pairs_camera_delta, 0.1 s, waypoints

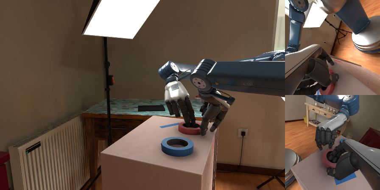R 217 116 957, 31 95 8, -11 12 -99, 31, tips 21 40 176, 34 92 178, 9 93 178, -14 57 93, -31 55 84. L 274 143 857, -18 89 42, -78 13 -61, 24, tips 21 -35 177, 22 -98 178, 9 -62 105, -14 -57 94, -31 -55 85. Camera 1177, -1 -98 -19

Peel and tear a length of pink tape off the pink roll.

R: position x=+0 y=+6 z=+0 rotation rx=+0.0 ry=+0.0 rz=-0.1 grip=-6 thumb thumb_x=+0 thumb_y=+3 thumb_z=+0 index index_x=+0 index_y=-1 index_z=+0 middle middle_x=+0 middle_y=-2 middle_z=-1 ring ring_x=+0 ring_y=+0 ring_z=-1 little little_x=+1 little_y=+0 little_z=-1 | L: position x=-1 y=-1 z=+0 rotation rx=+0.1 ry=+0.7 rz=+0.2 grip=-1 thumb thumb_x=+0 thumb_y=+0 thumb_z=+0 index index_x=+0 index_y=-1 index_z=+0 middle middle_x=+0 middle_y=+0 middle_z=+0 ring ring_x=+0 ring_y=+0 ring_z=-1 little little_x=+1 little_y=+0 little_z=-1
